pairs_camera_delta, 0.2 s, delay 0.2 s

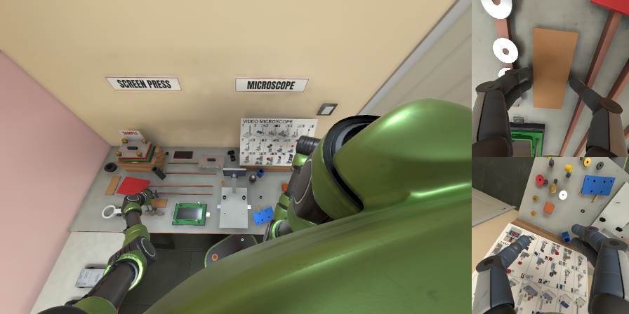R 326 48 781, 0 52 85, -86 44 -27, 66, tips 0 -42 145, 12 41 147, -12 41 147. L -511 290 996, 0 52 85, 1 -85 52, 60, tips 0 39 146, 12 -37 147, -12 -37 147. Base. Camera 1021, 0 -52 -85

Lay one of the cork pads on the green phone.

R: grip=+1 thumb thumb_x=+0 thumb_y=+0 thumb_z=+0 index index_x=+0 index_y=+1 index_z=+0 middle middle_x=+0 middle_y=+1 middle_z=+0 | L: position x=-1 y=+0 z=+1 rotation rx=+0.0 ry=-0.1 rz=+0.1 grip=+1 thumb thumb_x=+0 thumb_y=+0 thumb_z=+0 index index_x=+0 index_y=+0 index_z=+0 middle middle_x=+0 middle_y=+0 middle_z=+0 | base forward=+0 left=+0 turn_left=+0.0
